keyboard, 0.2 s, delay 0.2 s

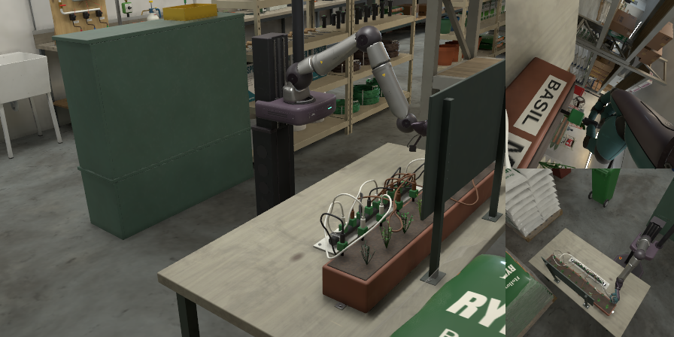R 740 695 1785, 46 28 -84, 88 -2 47, 0, tips 15 36 105, 19 57 107, 7 45 62, -10 43 56, -22 42 51. Base. Camera 845, -2 38 93, 100 6 0

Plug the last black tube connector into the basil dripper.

> a1 f1 w1 x1
